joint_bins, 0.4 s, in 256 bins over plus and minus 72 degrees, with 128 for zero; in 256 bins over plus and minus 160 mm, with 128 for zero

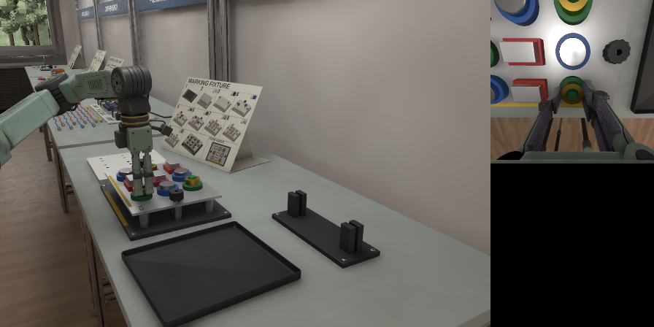R joints -44 104 70 125 67 97 -74, 564 -133 950, 0 0 -100, -18 -98 0, 36. Torso joints 616. Base. Camera 179 -1015 1305, 59 74 -31, 78 -63 0

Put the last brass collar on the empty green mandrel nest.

128 128 128 128 128 128 128 100 128 128 128 128
